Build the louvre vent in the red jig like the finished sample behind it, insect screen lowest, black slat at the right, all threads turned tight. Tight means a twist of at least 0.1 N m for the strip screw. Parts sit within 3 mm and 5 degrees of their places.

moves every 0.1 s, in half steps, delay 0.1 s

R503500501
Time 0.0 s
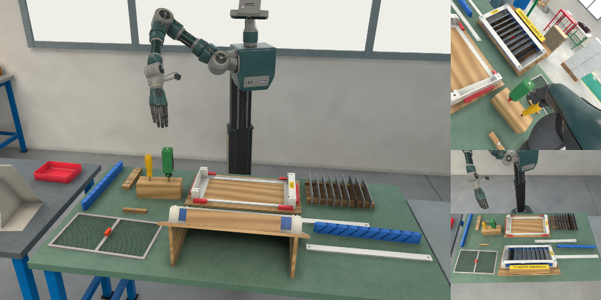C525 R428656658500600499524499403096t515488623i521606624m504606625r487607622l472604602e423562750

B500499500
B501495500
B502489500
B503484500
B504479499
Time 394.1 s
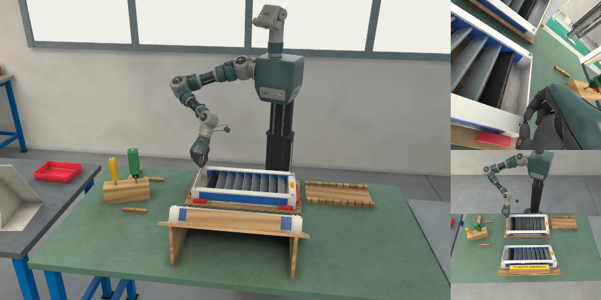C525 R471713653500600503459502409000t517535606i519556607m507545565r490543557l478542552e442643745

hold
R503500501
hold
hold
R503500501
R503502501
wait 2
R503502501t500502499i500498499
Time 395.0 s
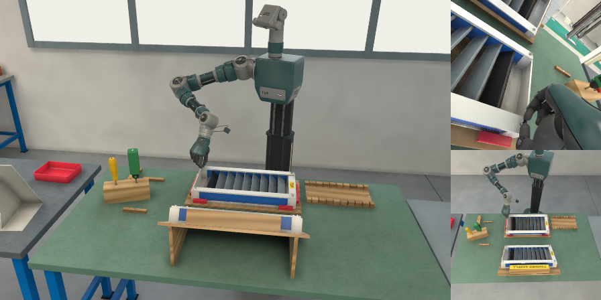C525 R471713653500600503459502409000t517535606i519556607m507545565r490543557l478542552e442644745

Rt500500501i500500501
Rt500499500i500501500
R503502501t500498500i500502500
Rt500497500i500503500
Rt500496500i500503500
Ri499505500m500499503r500500502l500500502
Ri499505500m500499505
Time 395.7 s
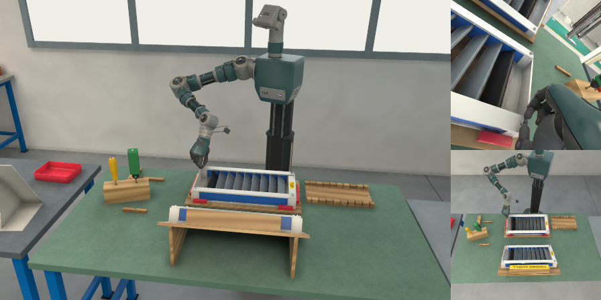C525 R471714653500600503459502409006t517531606i519559607m507545565r490543557l478542552e442644745

Rm500499507r500497504l501498504
Rm500500506r500499504l500499503
Rr500499502l500500503
Rr500500502l500500502
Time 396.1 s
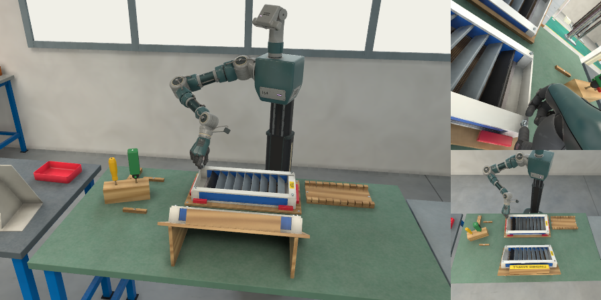C525 R471714653500600503459502409008t517530606i518564607m507543573r490541562l478540556e442644745

Rm500500501r500500502
hold
Rr500500502l500500501
R503484501
R503456501r500500502
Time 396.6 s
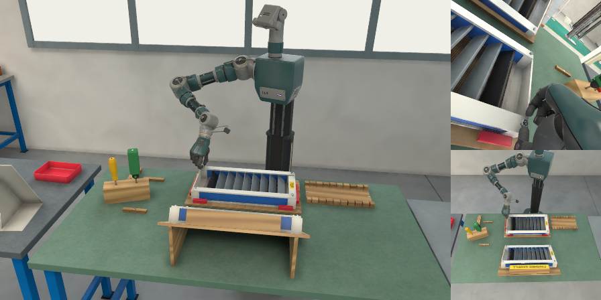C525 R471713653500600503459502409008t517530606i518564607m507544574r490541565l478540558e442644745

R503438501r500499501l501499501
R504440500
R504458500
R503480501
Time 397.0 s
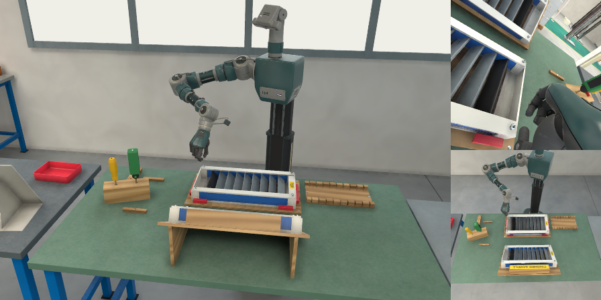C525 R471702653500600503459502409008t517530606i518564607m507544574r490540566l479539559e441640746

hold
hold
R502498499
R502490499e499486503
R504474500e499470503
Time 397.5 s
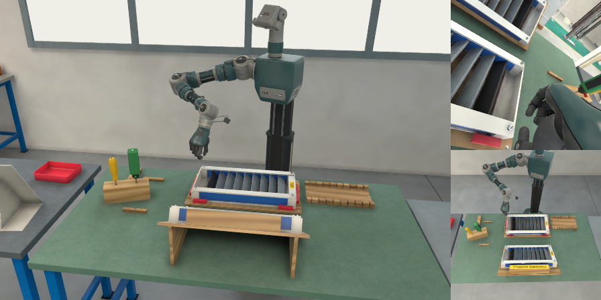C525 R471701653500600503459502409008t517530606i518564607m507544574r490540566l479539559e441639746

R504458500e499454503
R504446500e500448504
R503438501e500446504
R503440501e500446504
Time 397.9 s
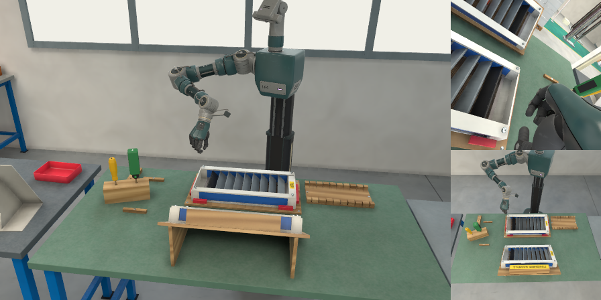C525 R471690653500600503459502409008t517530606i518564607m507544574r490540566l479539559e441629746

R503448501e500448504
R503458501e501452502
R503470501e501460502
hold
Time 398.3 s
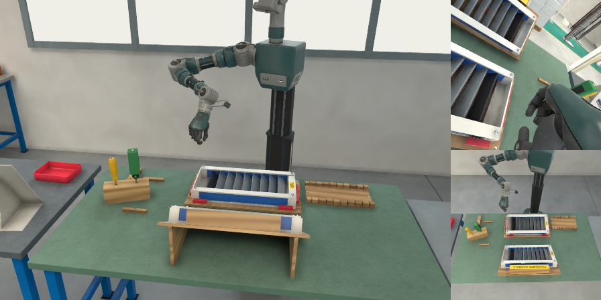C525 R471681653500600503459502409008t517530606i518564607m507544574r490540566l479539559e441619746

hold
hold
hold
hold
Ri500500501
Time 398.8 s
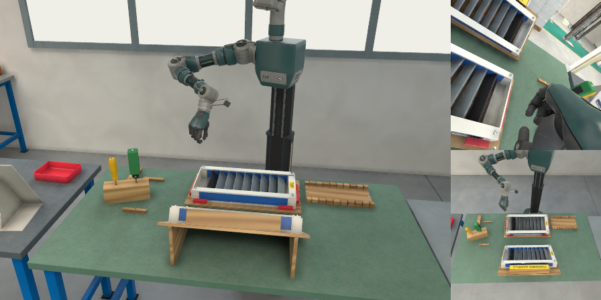C525 R471681653500600503459502409008t517530606i518564607m507544574r490540566l479539559e441619746

Rt501497505i499505508m499500506
Rt500485515i500519516m499503523
Rt500471518i501533516m498525544
Rt499467512i506534508m500557543
Rt499474502m499558525
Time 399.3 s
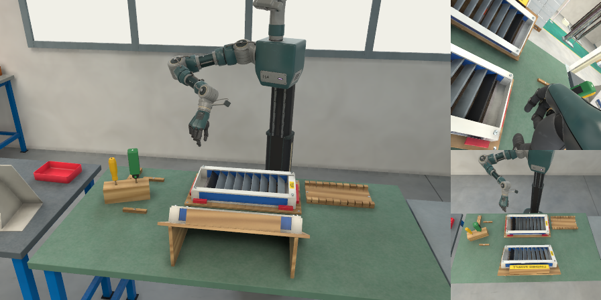C525 R471681653500600503459502409050t518509624i518592626m504556611r490540566l479539559e441619746

Rt498486498i505508498m502534505
Rt498493498m501514499
Ri501501500
Ri500501500
